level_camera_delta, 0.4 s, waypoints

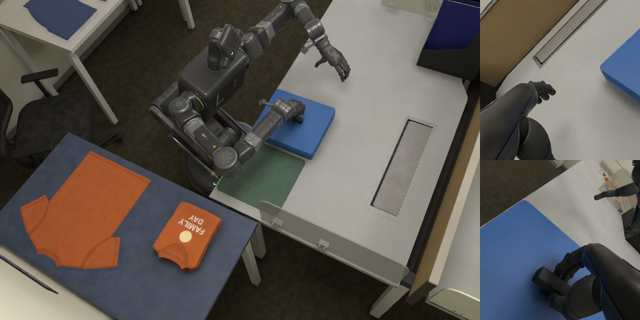R 65 1485 1074, 4 100 -1, 46 -2 89, 17, tips 16 32 124, 24 65 125, 6 64 125, -10 43 56, -22 42 51. L 247 1434 1270, 0 100 0, -77 0 63, 96, tips 15 25 115, 21 -118 116, 4 -119 117, -12 -119 114, -28 -116 93. Base. Camera 1561, -10 86 50, 99 11 0

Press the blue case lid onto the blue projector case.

R501506499500500501484t501516495i499492498m499491496r500500500l500500500 L500500500t500500500i500500500m500500500r500500500l500500500 B500500500
